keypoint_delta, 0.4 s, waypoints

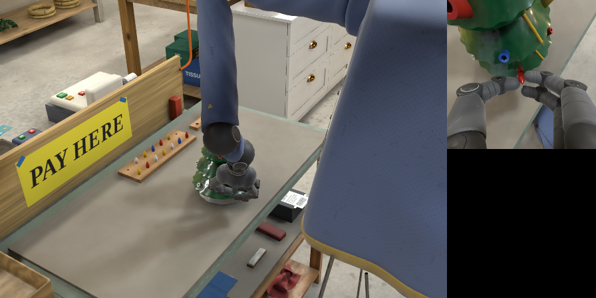R -3 988 1289, -8 87 50, 99 12 -6, 4, tips 0 -14 159, 15 14 160, -15 11 160. Base. Camera 1070, -2 54 84, 100 3 0

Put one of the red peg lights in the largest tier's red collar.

R499507506505500499496499500t500500499i500499500m500501500 B500500500
